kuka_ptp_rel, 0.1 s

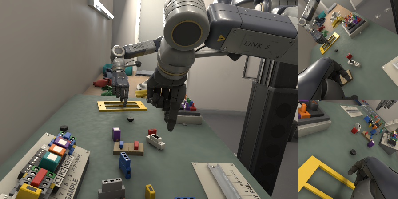R joints 36 69 -94 59 113 -72 -89, 510 -133 888, -1 2 -100, -24 97 2, 46, tips 15 5 125, 15 88 126, 6 43 73, -10 41 65, -21 39 59. L joints 83 73 -83 84 109 -94 -88, 382 369 1003, 0 0 -100, 0 100 0, 21, tips 15 -21 124, 15 -72 126, 6 -43 74, -10 -40 66, -21 -39 60. Torso joints 648. Base. Camera 470 817 1179, -8 -96 -28, -99 6 8

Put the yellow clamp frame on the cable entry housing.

R: PTP_REL {A1 -0.39, A2 -0.51, A3 -0.34, A4 -0.89, A5 0.12, A6 0.41, A7 -0.75}
R: GRIP(36.1)
R: SET_thumb({thumb_x 0.0, thumb_y -1.8, thumb_z -0.6})
R: SET_index({index_x 0.0, index_y 2.5, index_z -0.6})
L: GRIP(21.4)
